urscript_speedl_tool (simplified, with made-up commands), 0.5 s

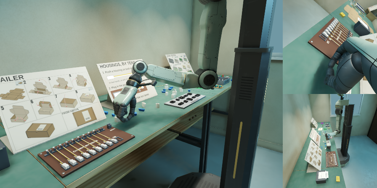R -74 350 801, 0 100 0, -62 0 -78, 0, tips 22 46 129, 25 66 131, 8 52 81, -13 49 72. Base. Camera 1157, 0 26 96, 100 2 0

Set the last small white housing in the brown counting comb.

speedl(in_tool([-0.103, 0.120, -0.026, 0.00, -0.01, 0.29]), a=5)
rq_move(254)
set_thumb([0.000, 0.000, 0.000])
set_index([0.000, 0.000, 0.000])
set_middle([0.000, 0.001, -0.005])
set_ring([0.000, 0.003, -0.007])
set_base([0.000, 0.000, 0.000])
